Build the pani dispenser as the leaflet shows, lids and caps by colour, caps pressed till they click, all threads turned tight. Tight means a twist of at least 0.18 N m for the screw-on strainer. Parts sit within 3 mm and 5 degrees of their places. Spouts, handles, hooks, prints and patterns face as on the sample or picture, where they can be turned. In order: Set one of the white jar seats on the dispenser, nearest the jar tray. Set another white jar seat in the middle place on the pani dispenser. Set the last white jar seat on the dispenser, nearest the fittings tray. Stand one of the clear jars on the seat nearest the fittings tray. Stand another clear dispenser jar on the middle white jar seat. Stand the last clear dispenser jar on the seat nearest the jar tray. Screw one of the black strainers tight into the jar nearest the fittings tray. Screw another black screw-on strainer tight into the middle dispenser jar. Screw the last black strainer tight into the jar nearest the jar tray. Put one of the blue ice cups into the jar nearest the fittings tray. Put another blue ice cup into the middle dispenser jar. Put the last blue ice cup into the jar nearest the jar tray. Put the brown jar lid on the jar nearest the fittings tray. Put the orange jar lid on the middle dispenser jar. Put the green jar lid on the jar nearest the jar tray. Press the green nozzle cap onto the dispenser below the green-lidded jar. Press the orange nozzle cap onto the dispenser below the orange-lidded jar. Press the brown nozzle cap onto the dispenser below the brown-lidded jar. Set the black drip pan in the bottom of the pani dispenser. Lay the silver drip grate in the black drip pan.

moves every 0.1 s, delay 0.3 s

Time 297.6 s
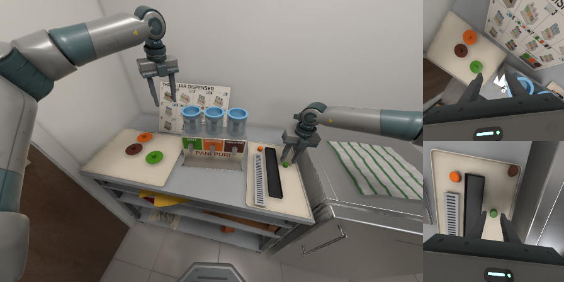C542 R591634367500600500598500479040e642545302 L446572397493599511585500553058e391521333 E502542

L450544498497501498495
L450544498497501499500
L450544497498501499496
L450544497498501499500
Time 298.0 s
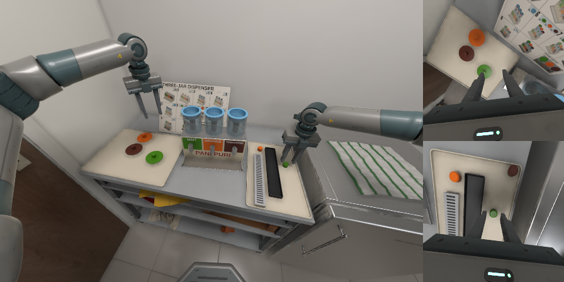C542 R591634367500600500598500479040e642545302 L428588398496600507585500552048e378531329 E502542

L449544497498501498496
L450544497e481520485
L451544497498500499496
L455545497498500499500
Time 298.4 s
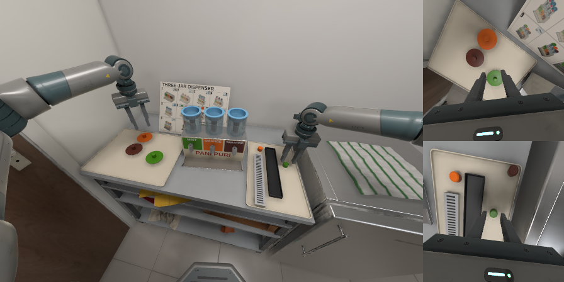C542 R591634367500600500598500479040e642545302 L411604397498600504586500551040e368541323 E502542

L460546497498500499500
L473540498
L485529498
L495515499
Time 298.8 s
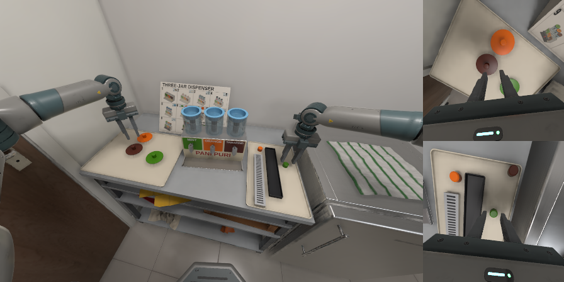C542 R591634367500600500598500479040e642545302 L394620397500600500586500550036e362548318 E502542

hold
L500500499
hold
hold
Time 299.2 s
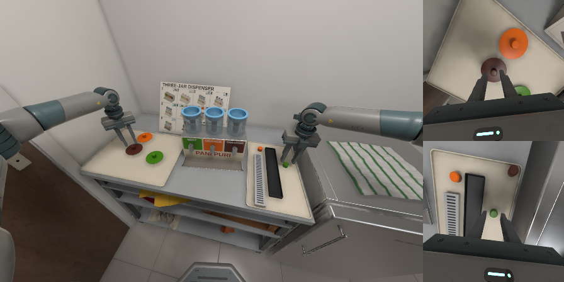C542 R591634367500600500598500479040e642545302 L388631396500600500586500550036e360554316 E502542

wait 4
L502499499
hold
hold
hold
L501502499500501500500
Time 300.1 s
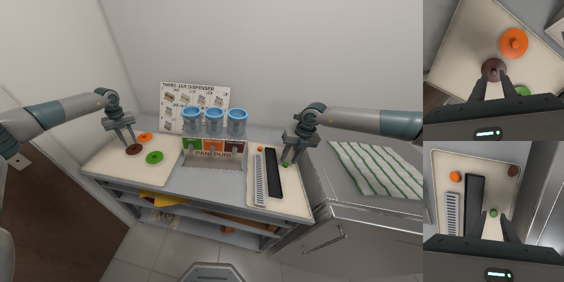C542 R591634367500600500598500479040e642545302 L388631396500600500586500550036e360554316 E502542

L501507499
L501513499
L501517499
L500516499
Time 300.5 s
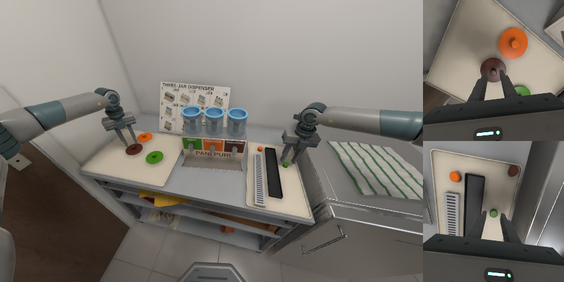C542 R591634367500600500598500479040e642545302 L389631396500600500587500550036e360554316 E502542

L500512499
hold
hold
hold
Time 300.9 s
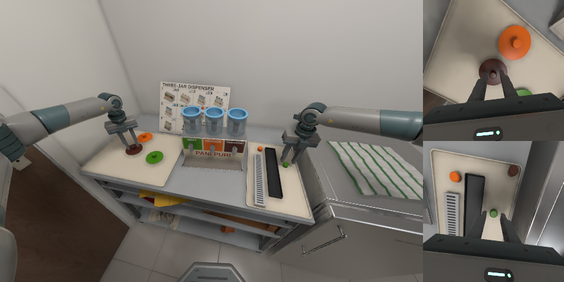C542 R591634367500600500598500479040e642545302 L389637396500600500587500550036e361556317 E502542

L500499499500500500481
hold
hold
hold
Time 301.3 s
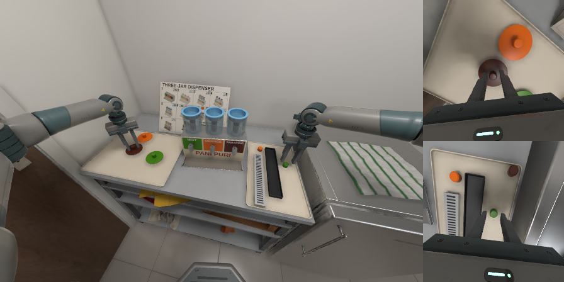C542 R591634367500600500598500479040e642545302 L389638396500600500587500550033e361557317 E502542

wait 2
L503491499
L507481499
L518465499
L529455499
L541448499500501500500
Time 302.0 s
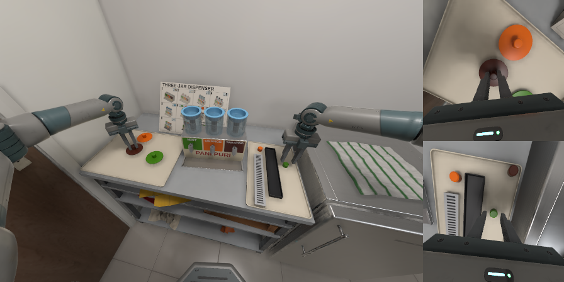C542 R591634367500600500598500479040e642545302 L389638396500600500587500550021e361557317 E502542

L546448499e519475518
L549449499
L550449499
L550449499500501500500
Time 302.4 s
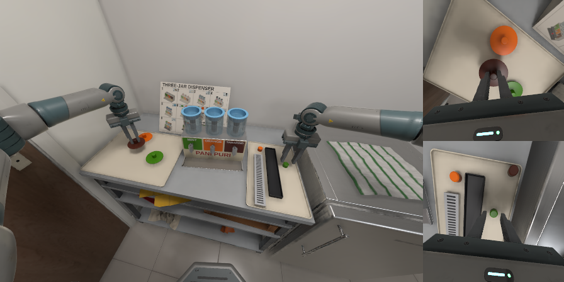C542 R591634367500600500598500479040e642545302 L398624397500600500587500549021e363551318 E502542

L550450498
L549450498
L549450498500501500500
L549449498
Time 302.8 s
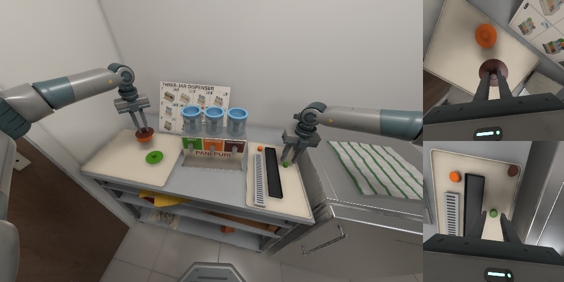C542 R591634367500600500598500479040e642545302 L415606396500600500587500549021e370542324 E502542

L550450498500501499500
L550450498500501499500e539471516
L551452497
L554459497500501500500
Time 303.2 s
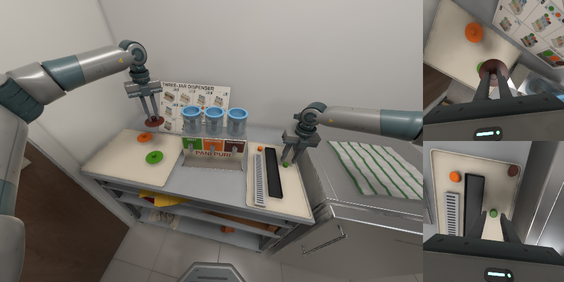C542 R591634367500600500598500479040e641545302 L432589396499600500588501548021e380533330 E502542

L559469496500502500500
L564482496
L568491496500502500500
L569497495
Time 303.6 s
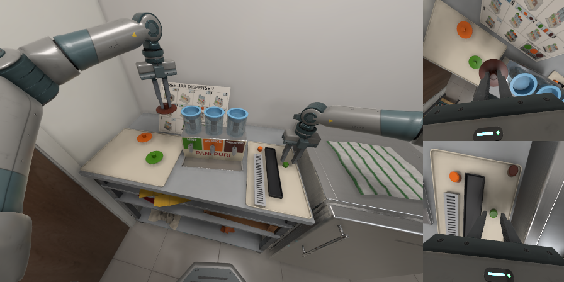C542 R591634367500600500598500479040e641545302 L451572395500600500588500547021e393523335 E502542

L569499494
L568499493501502499500
L568499492e558496507
L568500492501502499500
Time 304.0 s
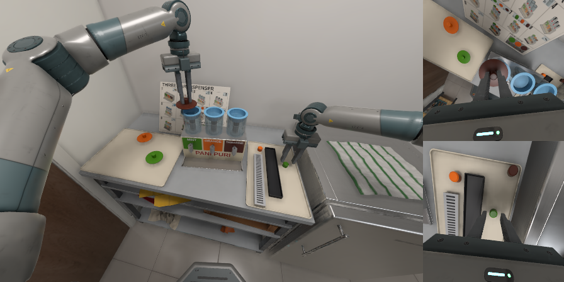C542 R591634367500600500598500479040e641545302 L474568394499600499589501545021e411520340 E502542

L568500491500502500500
L567503490500502500500
L563505489500502500500
L550505490501502499500
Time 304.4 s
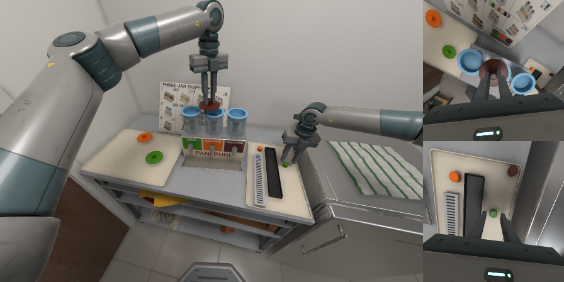C542 R591634367500600500598500479040e641545302 L498568392500600500590501543021e431518343 E502542

L534503492
L517501495
hold
hold
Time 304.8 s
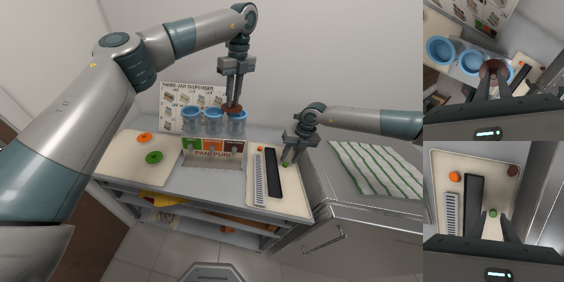C542 R591634367500600500598500479040e641545302 L521570389499600499591501541021e452519342 E502542

hold
hold
hold
hold
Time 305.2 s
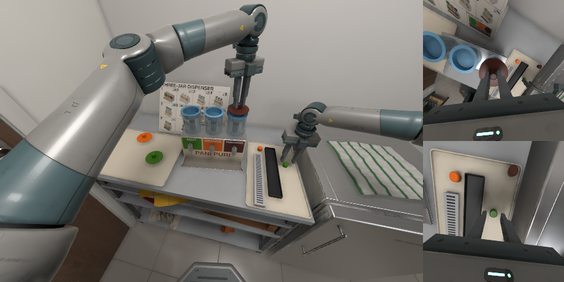C542 R591634367500600500598500479040e641545302 L526570388500600500591500540021e455519342 E502542

L497499498
hold
hold
hold
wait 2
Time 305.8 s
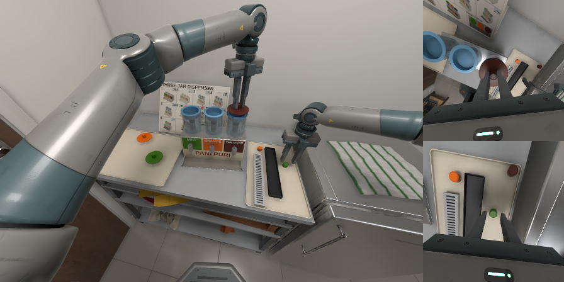C542 R591634367500600500598500479040e641545302 L525570388500600500591500540021e455519342 E502542

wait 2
L499500498
L499502499
L498505499
L498508499
L498510499
L499510498
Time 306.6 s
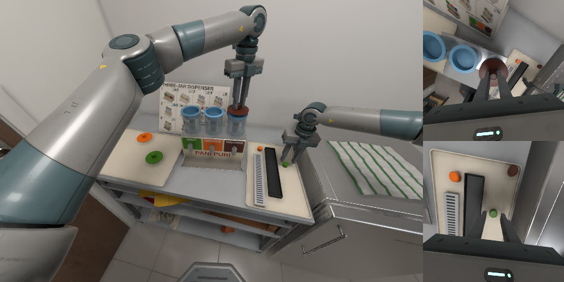C542 R591634367500600500598500479040e641545302 L525571388500600500591500540021e455519342 E502542

hold
hold
L499500499
hold
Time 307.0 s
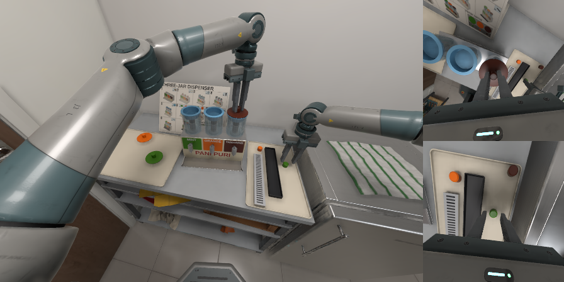C542 R591634367500600500598500479040e641545302 L525574388500600500592500540021e454521343 E502542

hold
L498500499500500500513
hold
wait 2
L499499498
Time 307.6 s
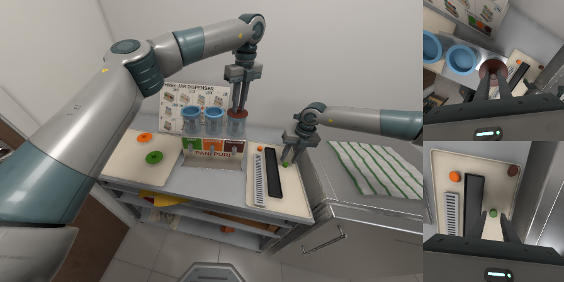C542 R591634367500600500598500479040e641545302 L525575388500600500591500540030e454522343 E502542

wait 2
L499491499
L498481499
L493465502
L485457506500498500500
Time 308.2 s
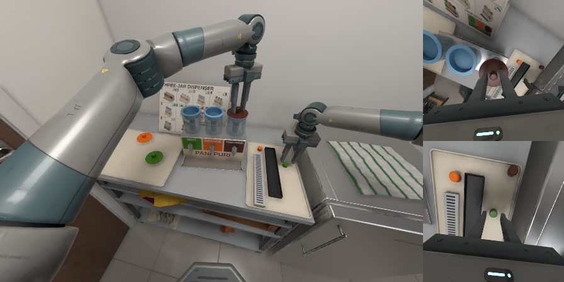C542 R591634367500600500598500479040e641545302 L525575388500600500591500540034e454522343 E502542

L468465514500496500500
L453482521500495500500
L441497525500494500500
L436504525500494500500
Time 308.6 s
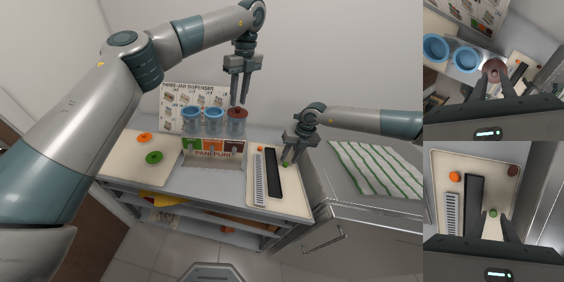C542 R591634367500600500598500479040e641545302 L523565389500600500591500541034e455517341 E502542

L436506522500494500500
L436507520501495500500
L436507518501495500500
L435507518500495500500
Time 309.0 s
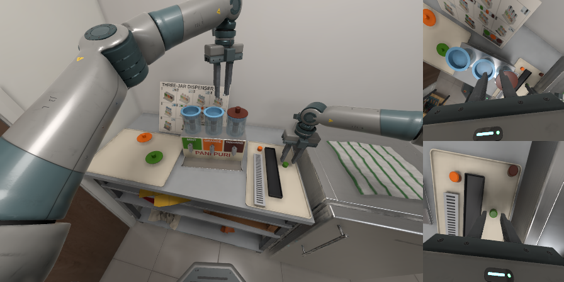C542 R591634367500600500598500479040e641545302 L506562397500600499588500547034e444516342 E502542

L436510516500495500500
L437515515500496500500
L440523513500496500500e464513498
L442530512500497500500
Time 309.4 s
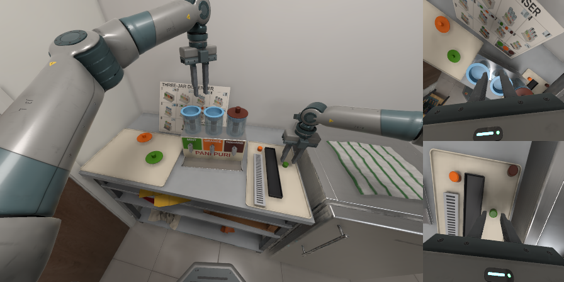C542 R591634367500600500598500479040e641545302 L483564405500600500585500553034e428518343 E502542

L445536510500497501500
L447540510500497501500
L447540509500497500500
L447540509501497500500
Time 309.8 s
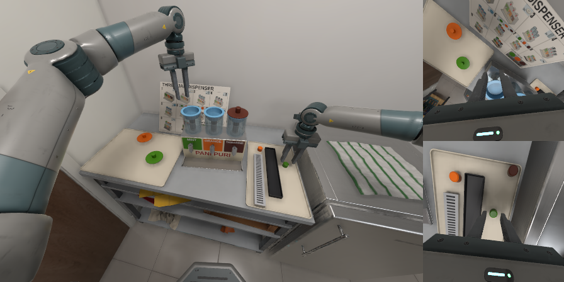C542 R591634367500600500598500479040e641545301 L462572410501600500582500557034e414522342 E502542

L447539508501497500500
L447540508501497500500
L447540508500497500500
L447540507500497500500
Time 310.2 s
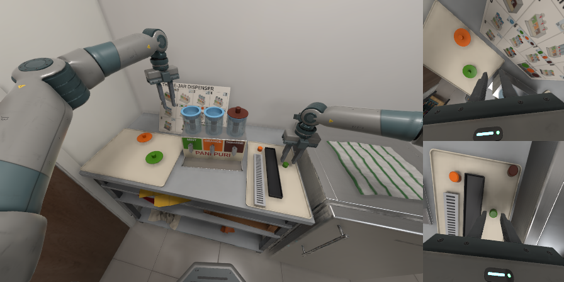C542 R591634367500600500598500479040e641545301 L444586414500600500580500560034e402531340 E502542

L447540507500497500500
L447540506500497500503
L447540506501497501500
L448540506501497501500
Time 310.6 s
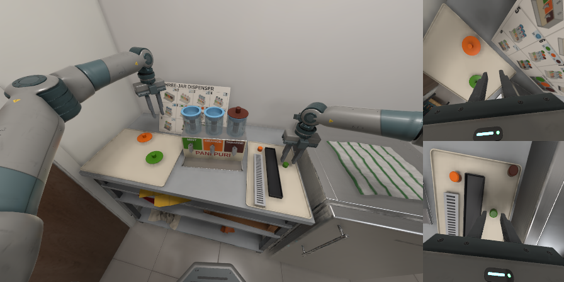C542 R591634367500600500598500479040e642545301 L425601418500600500578500562034e393539338 E502542

L452542506
L458543504500498500500
L471537502
L484528501
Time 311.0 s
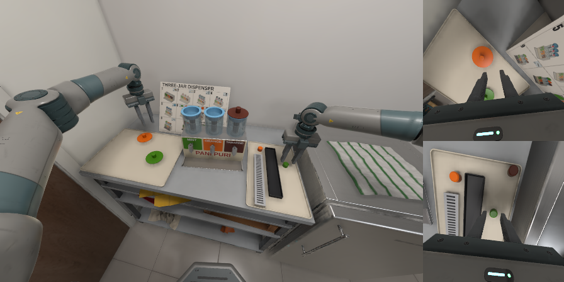C542 R591634367500600500598500479040e642545301 L407615420500600500576500565037e388547337 E502542

L494515500
hold
hold
hold
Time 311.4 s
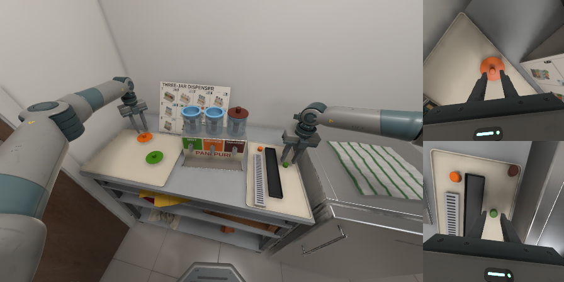C542 R591634367500600500598500479040e642545301 L395629422501600499575500566037e389555337 E502542

hold
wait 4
L501499498
hold
L501499498
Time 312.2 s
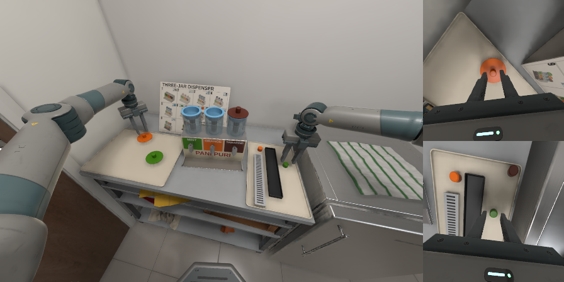C542 R591634367500600500598500479040e642545301 L395631422500600500575500566037e389556337 E502542

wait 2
L500503497
L500507496
L500513497500499500500
L500516498
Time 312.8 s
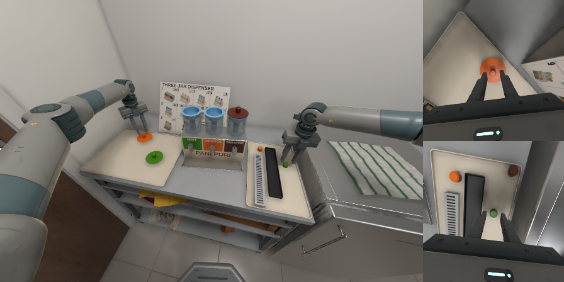C542 R591634367500600500598500479040e642545301 L395631422500600500575500566037e389556337 E502542

L500515498
L500512498
hold
hold
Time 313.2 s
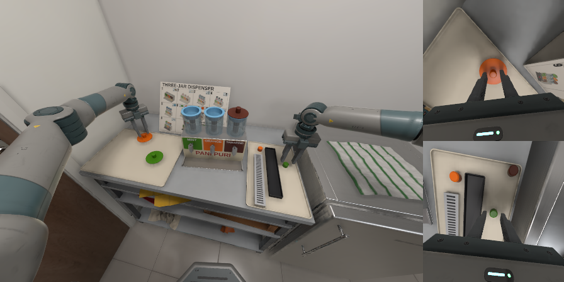C542 R591634367500600500598500479040e642545302 L395636422500600500574500567037e389558337 E502542

hold
L500499498501500500480
hold
hold
hold
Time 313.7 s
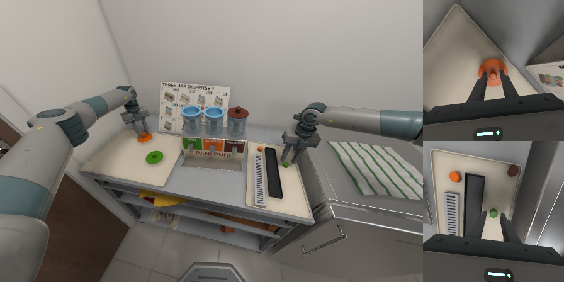C542 R591634367500600500598500479040e642545302 L395638422500600500574500567037e389560337 E502542

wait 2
L503491499
L506481498500501500500
L516466495
L527455492500502500500
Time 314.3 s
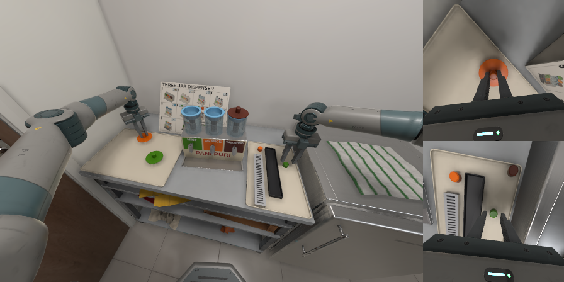C542 R591634367500600500598500479040e642545302 L395638421500600500574500567021e388560336 E502542

L538449490500502500500
L543447488499503500500
L546448487e509472503
L547449486499503499500e511472504
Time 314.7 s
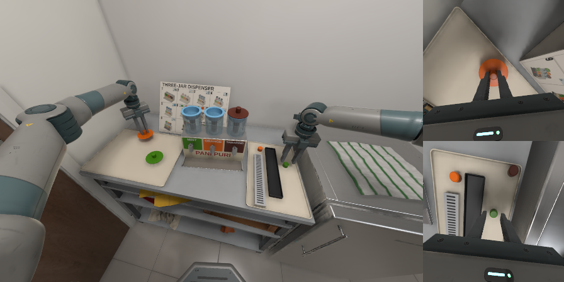C542 R591634367500600500598500479040e642545301 L400629421500600501575500566021e386554335 E502542

L546449486
L546449486500502499500
L546449486500502500500
L546449486500502500500
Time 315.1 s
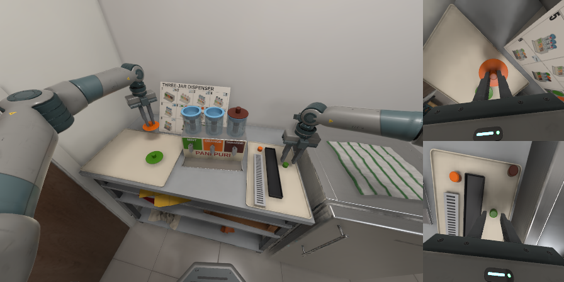C542 R591634367500600500598500479040e641545301 L415611417500600500577500564021e387544336 E502542

L545449485500502500500
L546449485
L546450485499502500500
L547452485
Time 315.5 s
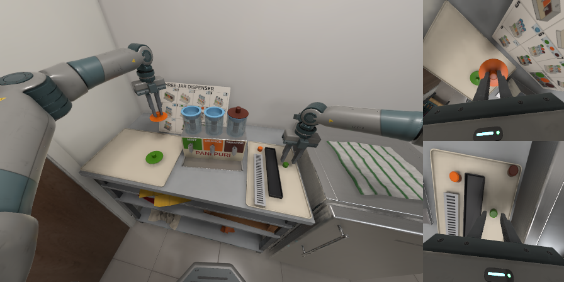C542 R591634367500600500598500479040e641545302 L432593412500600501578500562021e391535337 E502542

L552460483500502500500
L557470481500502499500
L561482479500502499500e535487507
L563492479500502499500e538490508
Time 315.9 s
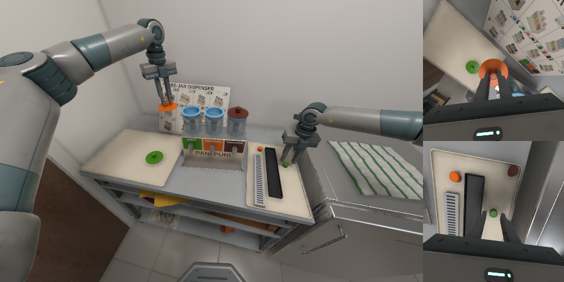C542 R591634367500600500598500479040e641545302 L448576407500600500580500560021e400525338 E502542

L564498479500502500500
L565501478500502500500
L564503479
L560504479500502499500
